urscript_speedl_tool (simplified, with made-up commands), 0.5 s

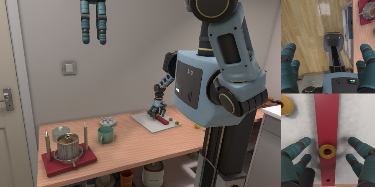R 160 653 1417, 0 100 0, -85 0 -53, 66, tips 19 -39 131, 19 44 131, -19 44 131, -19 -42 131. L -118 34 532, 0 100 0, -24 0 97, 112, tips 19 66 131, 19 -66 131, -19 -66 131, -19 66 131. Base. Camera 1490, 2 32 95, 100 -5 0

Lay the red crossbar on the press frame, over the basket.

right: speedl(in_tool([0.002, 0.000, 0.008, 0.00, 0.00, 0.00]), a=5)
right: rq_move(160)
right: set_thumb([0.000, 0.015, -0.002])
right: set_index([0.000, -0.028, -0.002])
right: set_middle([0.000, -0.028, -0.002])
right: set_ring([0.000, 0.027, -0.002])
left: speedl(in_tool([0.000, 0.000, 0.000, 0.00, 0.00, 0.00]), a=5)
left: rq_move(0)
left: set_thumb([0.000, 0.000, 0.000])
left: set_index([0.000, 0.000, 0.000])
left: set_middle([0.000, 0.000, 0.000])
left: set_ring([0.000, 0.000, 0.000])
set_base([0.000, 0.000, 0.000])
